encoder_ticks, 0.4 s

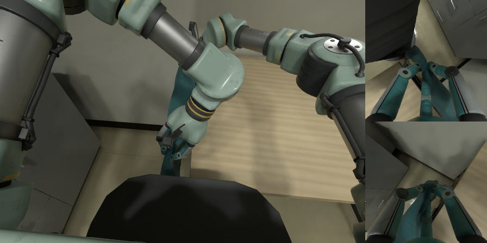R joints 91 9 -100 59 -97 49 -54, 713 61 120, 42 49 -76, 12 -86 -49, 0, tips 0 -7 147, 5 5 147, -5 6 147. L joints 118 0 -120 114 151 -92 31, 319 63 121, -20 42 -89, 5 91 42, 0, tips 0 10 148, 5 -5 148, -5 -3 148. Torso joints 309. Base. Head 5 52. Camera 102 9 537, 61 5 -79, 9 -100 0
3086,2156,914,2723,948,2602,1439,0,0,-7,147,5,5,147,-5,6,147,3386,2052,681,3341,3765,996,2397,0,0,10,148,5,-5,148,-5,-3,148,309,0,0,2048,2106,2639

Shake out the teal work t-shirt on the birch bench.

3086,2158,915,2725,948,2601,1439,52,0,27,121,-34,-19,106,32,-19,106,3386,2049,681,3338,3768,995,2397,53,0,-25,121,-34,19,105,34,20,105,309,1,-45,2048,2105,2639
